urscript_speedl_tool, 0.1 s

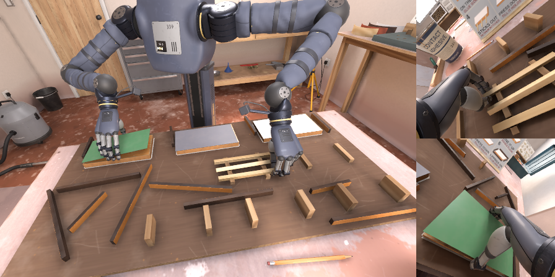R -352 440 528, -4 100 -2, 15 -1 -99, 96, tips 15 -20 118, 21 114 119, 4 114 120, -12 113 118, -28 107 100. L 177 449 391, -3 100 -1, -14 0 99, 7, tips 14 -36 124, 23 -57 125, 6 -57 124, -10 -43 56, -22 -42 51. Base. Camera 482, -4 63 78, 100 6 0

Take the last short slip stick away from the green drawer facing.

speedl(in_tool([-0.006, 0.004, 0.029, 0.00, 0.00, 0.00]), a=5) # right
rq_move(0) # right
set_thumb([0.000, 0.000, 0.000]) # right
set_index([0.000, 0.000, 0.000]) # right
set_middle([0.000, 0.000, 0.000]) # right
set_ring([0.000, 0.000, 0.000]) # right
set_little([0.000, 0.000, 0.000]) # right
speedl(in_tool([0.000, 0.000, 0.000, 0.00, 0.00, 0.00]), a=5) # left
rq_move(255) # left
set_thumb([0.000, 0.000, 0.000]) # left
set_index([0.000, 0.000, 0.000]) # left
set_middle([0.000, 0.000, 0.000]) # left
set_ring([0.000, 0.000, 0.000]) # left
set_little([0.000, 0.000, 0.000]) # left
set_base([0.000, 0.000, 0.00])
